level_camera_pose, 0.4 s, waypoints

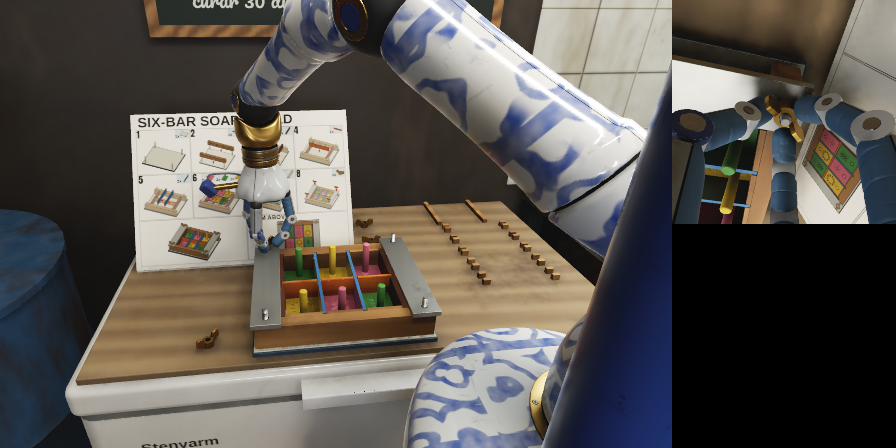R -122 396 696, 0 100 0, 18 0 98, 16, tips 0 -16 147, 15 8 147, -13 8 147. Base. Camera 1336, 0 46 89, 100 -1 0
R469599424500600500518500598016t500500500i500500500m500500500 B500500500

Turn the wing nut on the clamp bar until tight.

R469599424500600500590500543015t500501500i498499499 B500501500
